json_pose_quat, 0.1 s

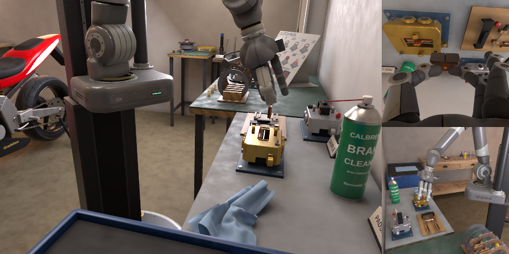R 458 288 139, 28 23 -93, -61 79 1, 11, tips 0 -19 157, 30 95 177, 0 15 160, -30 94 176. Base. Camera 951 -346 357, -75 55 -36, 59 81 1
{"arm": {"position": [0.458, 0.288, 0.139], "rotation": [0.174, -0.317, 0.930, 0.063], "gripper": 0.011, "thumb": [0.000, -0.019, 0.157], "index": [0.030, 0.095, 0.177], "middle": [0.000, 0.015, 0.160], "ring": [-0.030, 0.094, 0.176]}, "base": [0.000, 0.000, 0.000]}

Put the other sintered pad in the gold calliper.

{"arm": {"position": [0.490, 0.248, 0.135], "rotation": [0.175, -0.318, 0.930, 0.060], "gripper": 0.000, "thumb": [0.000, -0.006, 0.150], "middle": [0.000, -0.006, 0.147]}}
